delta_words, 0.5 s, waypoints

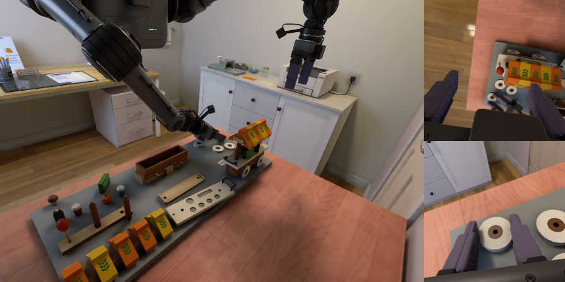R 74 446 810, 71 51 48, 56 0 -83, 41. L 286 155 673, 0 100 0, -67 0 -74, 94. Base. Camera 486, 5 51 86, 100 -9 0

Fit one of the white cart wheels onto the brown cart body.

R left 16 up 34 near 13 tipnear 5 ccw 4 close 10 L right 0 B500500500
